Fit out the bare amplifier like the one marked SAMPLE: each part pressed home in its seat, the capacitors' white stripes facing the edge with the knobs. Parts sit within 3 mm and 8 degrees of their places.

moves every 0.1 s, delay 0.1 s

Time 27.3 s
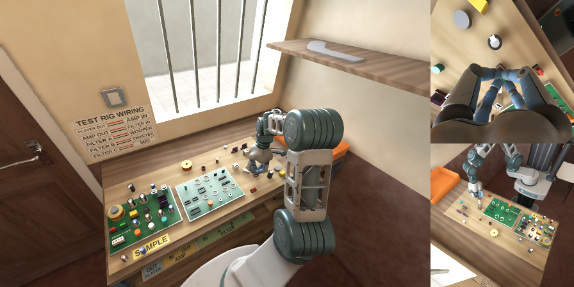C542 R549666388500600500412500452013t500485656i511500657m500517656r491500657e552562328

R459497480e489494486
R444500473
R437500469500501500500t500517490i472500480m500473483r526500481
R432501467t500519488i469500477m500470480r529500478
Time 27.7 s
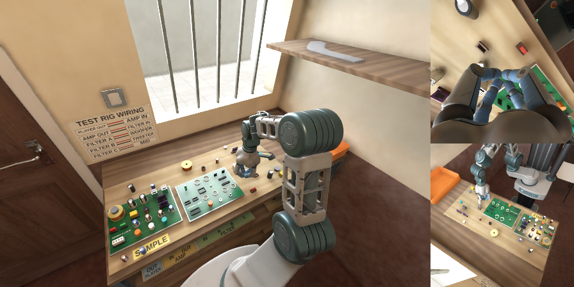C542 R530665380500600500412500452013t500485656i511500657m500517656r491500657e547560323

R432500466t500522487i466500474m500467477r532500475
R433500467
R433500467499501501500t500521487
R433500468
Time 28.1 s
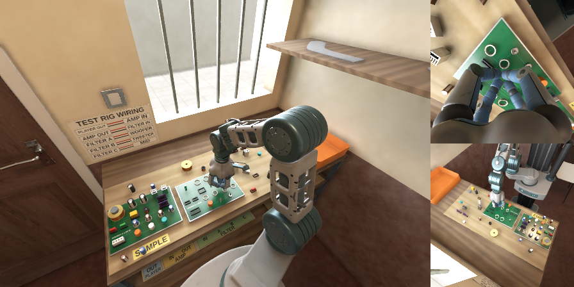C542 R501665366500600501412501453012t500485656i510500657m500517656r491500657e537557319

R438500469
R453500476
R469500485
R485500493
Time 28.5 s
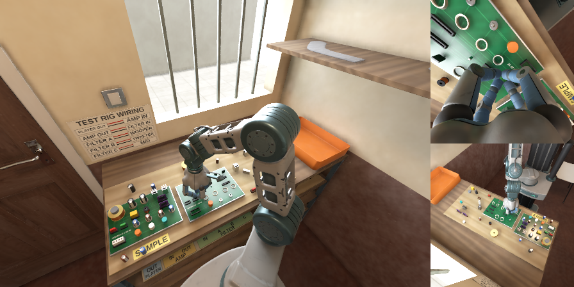C542 R479665354500600500411500454012t500485656i510500657m500517656r491500657e526557320

Rt500516491i472500481m499473483r525500483
Rt500515492i475500483m499476485r522500485
Rm499476485
Rm499476485
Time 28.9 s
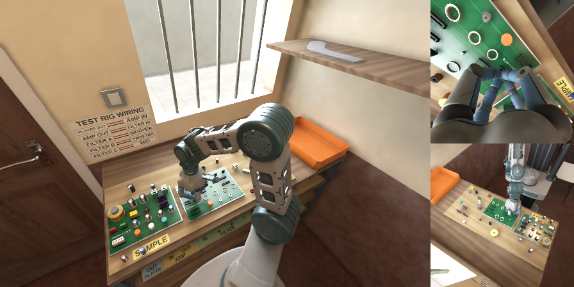C542 R476665353500600500411500454013t500485656i511500657m500517656r491500657e524557320

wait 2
R500503501
R501506501499501500500e499506503
R501507500
R501506499
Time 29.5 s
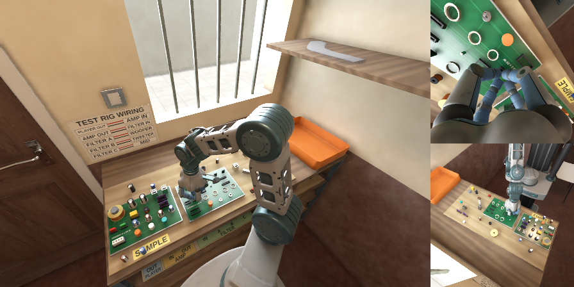C542 R476666353500600499411499454013t500485656i511500657m500517656r491500657e524559321

R499506500
R500506500
R500505500t500517490i472500480m499472482r525500483
Rt500519489i469500477m499469480r528500480
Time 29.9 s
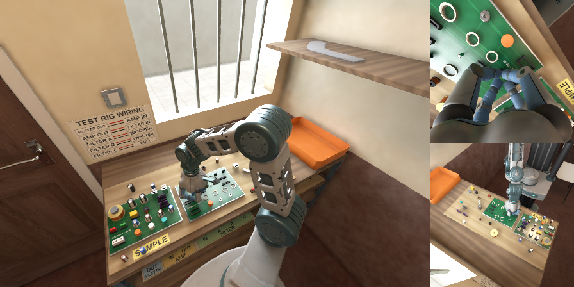C542 R476668353500600499411499454013t500485656i511500657m500517656r491500657e523559321

Rt500522487i466500474m499467477r531500477
Rm499467476
Rm499467476
R500506501m499467476
R500509501
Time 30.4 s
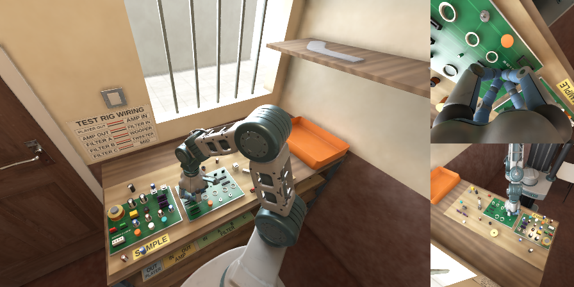C542 R476668353500600499411499454012t500485656i510500657m500516656r491500657e523559321

R500510500m499467477
R500509500t500521487r533500475
hold
hold
R500511500
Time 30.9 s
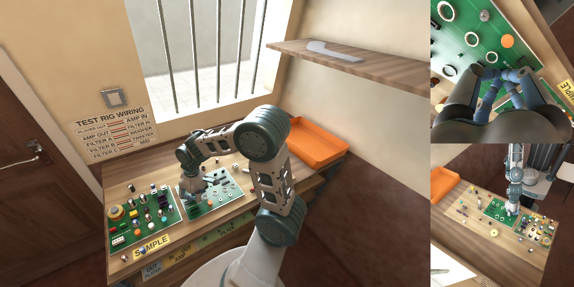C542 R476669354499600499411499454012t500485656i510500657m500516656r491500656e522559322

R500513500
hold
hold
R500505500t500516491i473500482m500475484r525500482
